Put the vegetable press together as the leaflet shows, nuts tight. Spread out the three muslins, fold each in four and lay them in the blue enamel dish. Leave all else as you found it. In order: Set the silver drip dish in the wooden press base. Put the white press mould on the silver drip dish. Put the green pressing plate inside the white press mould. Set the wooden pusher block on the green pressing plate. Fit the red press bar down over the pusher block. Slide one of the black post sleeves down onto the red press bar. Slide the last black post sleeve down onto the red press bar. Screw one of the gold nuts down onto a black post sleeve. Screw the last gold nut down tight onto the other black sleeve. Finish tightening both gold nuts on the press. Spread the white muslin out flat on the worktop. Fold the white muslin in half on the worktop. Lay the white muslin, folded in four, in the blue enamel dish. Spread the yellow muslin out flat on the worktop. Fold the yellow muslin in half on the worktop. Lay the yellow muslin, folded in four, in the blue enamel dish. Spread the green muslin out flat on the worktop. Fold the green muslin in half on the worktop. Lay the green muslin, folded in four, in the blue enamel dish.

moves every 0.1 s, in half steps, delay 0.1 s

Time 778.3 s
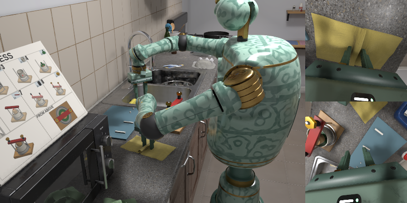C523 R480637589500600500412500453038e536580636 L489681541501600500585499448029e496615470

hold
L501506498500500500496
hold
L499508498498500501494
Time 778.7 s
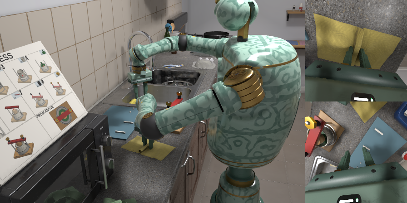C523 R480637589500600500412500453038e536580636 L489681541501600500585499448021e497615470

hold
L499506498500500500496
hold
L499508498500500500494
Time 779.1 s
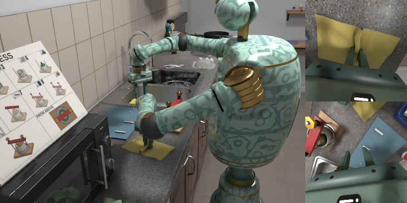C523 R480637589500600500412500453038e536580636 L489681541501600500585499448014e497615470

hold
hold
L501506498
L501506498500500500494
hold
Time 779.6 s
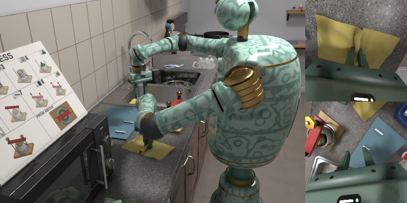C523 R480637589500600500412500453038e536580636 L489681541501600500585499448012e497615470

hold
L499508498
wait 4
L501506498498500501504
hold
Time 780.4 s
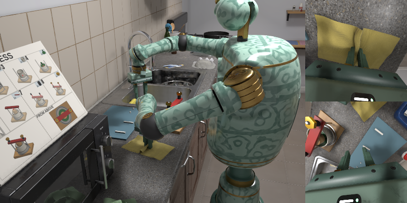C523 R480637589500600500412500453038e536580636 L489681541501600500585499448012e496615470

L499506498500500500510
L499506498500500500503
hold
L501506498500500500507
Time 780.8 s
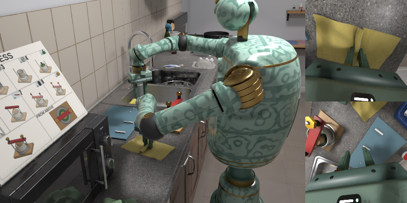C523 R480637589500600500412500453038e536580636 L489681541501600500585499448015e496615470

hold
hold
L499506498498500501508
L499504498
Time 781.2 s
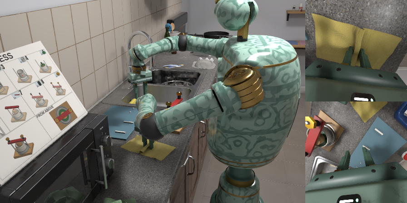C523 R480637589500600500412500453038e536580636 L489681540501600500585499448030e496615469

hold
L501506498
L501506498500500500508
hold
hold
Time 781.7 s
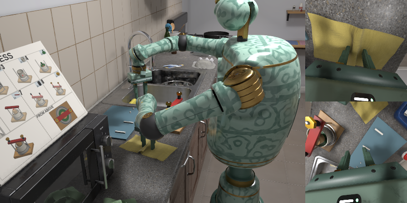C523 R480637589500600500412500453038e536580636 L489681540501600500585499448038e496615470

L499504498
L499504498500500500508
hold
L501506498
hold
L501506498500500500508
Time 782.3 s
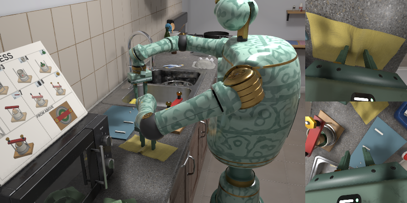C523 R480637589500600500412500453038e536580636 L489681540501600500585499448045e496615469

hold
hold
L501504498
L501504498498500501508
hold
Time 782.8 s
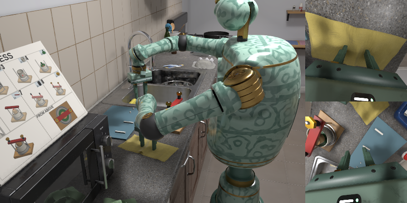C523 R480637589500600500412500453038e536580636 L489681540501600500585499448053e496615469

L500506500
hold
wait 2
L499502498
L499500498501500502497
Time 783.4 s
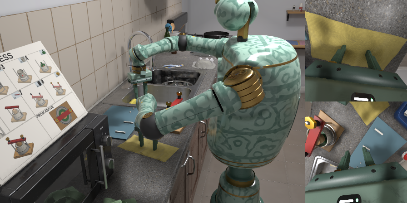C523 R480637589500600500412500453038e536580636 L489681540501600500585499448060e496615470

L500496500
L500490500500502500490
L496490501500502500490
L495494503
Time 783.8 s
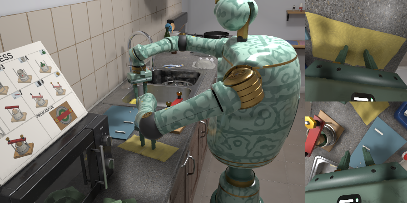C523 R480637589500600500412500453038e536580636 L489680540500600500585500447047e496615469

L495500503
L497502503
hold
hold
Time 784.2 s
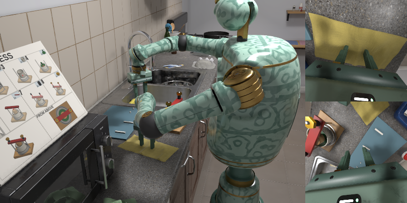C523 R480637589500600500412500453038e536580636 L488680541500600500585500447047e496614470

hold
L502502499
L500506500
L500508500
L500508500
L502508499
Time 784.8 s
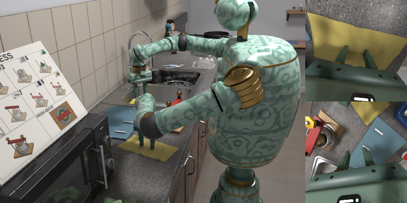C523 R480637589500600500412500453038e536580636 L488681541500600500585500447047e496615470

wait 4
L502506499
hold
hold
L502506499500500500496
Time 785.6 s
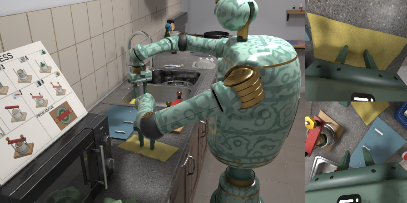C523 R480637589500600500412500453038e536580636 L488681541500600500585499447047e497615471

hold
hold
L499506498
L499506498501500502494
hold
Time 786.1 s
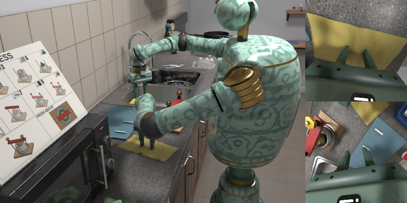C523 R480637589500600500412500453038e536580636 L488681541501600500585499447044e497615471

hold
L500508500
L500508500500500500497
hold
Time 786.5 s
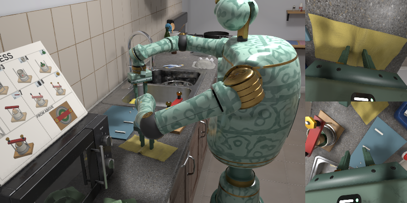C523 R480637589500600500412500453038e536580636 L488681541500600500585500447035e497615470

L499506498
hold
L499506498501498502494
hold
hold
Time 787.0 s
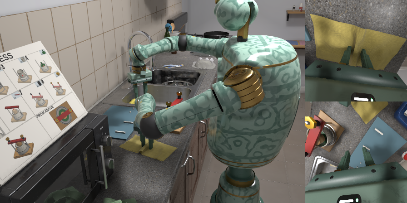C523 R480637589500600500412500453038e536580636 L488681541500600500585500448029e497615470

hold
L500508500498500501496
hold
L499506498
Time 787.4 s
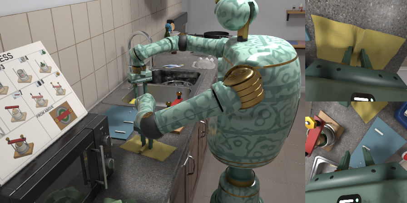C523 R480637589500600500412500453038e536580636 L488681541501600500585499448026e497615471

hold
L499506498500500500495
hold
L499508498
L499508498501500502500
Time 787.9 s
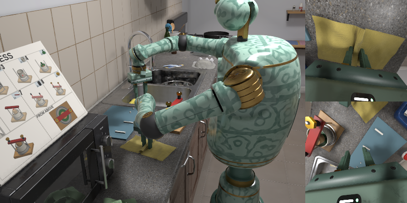C523 R480637589500600500412500453038e536580636 L488681541501600500585499447021e496615471

L499506498501500502495
hold
hold
L499508498
L499508498498500501495
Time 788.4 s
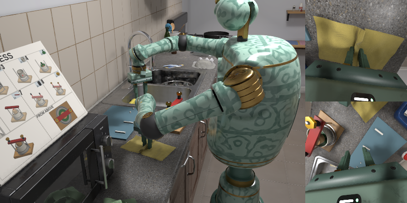C523 R480637589500600500412500453038e536580636 L488681541500600500585500447016e497615470

hold
L499506498
hold
L499506498500500500496
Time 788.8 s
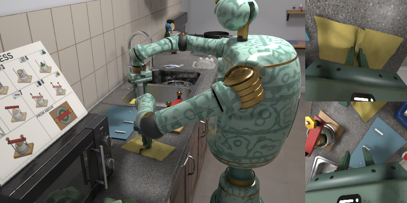C523 R480637589500600500412500453038e536580636 L488681541500600500585499447013e496615471

L499506498500500500504
L499508498
hold
L499506498501500502490
hold
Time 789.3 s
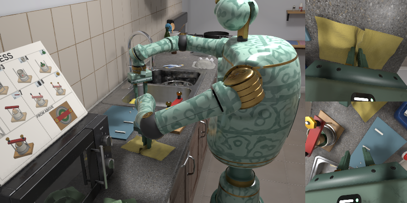C523 R480637589500600500412500453038e536580636 L488681541501600500585500447003e497615470

hold
L499508498
hold
hold
L499506498
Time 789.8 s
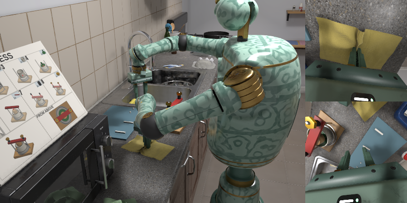C523 R480637589500600500412500453038e536580636 L488681541500600501585500447003e497615470

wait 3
L499502498
L499494498
L500484500
L502474499
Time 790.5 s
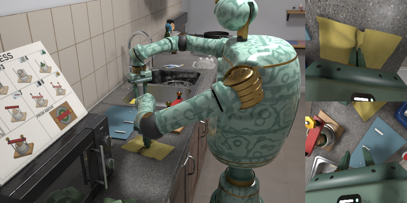C523 R480637589500600500412500453038e536580636 L488679541500600500585500447003e496614470

L502472499
L502472499
L500472500498498499500
L502472499
